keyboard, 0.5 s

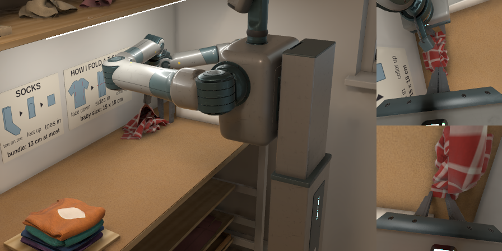R -103 878 2261, 0 100 0, -86 0 50, 42. L -174 740 2116, -14 96 23, 83 24 -50, 1. Base. Camera 892, 0 37 93, 100 1 0

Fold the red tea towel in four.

R> r1 x5 L> x1
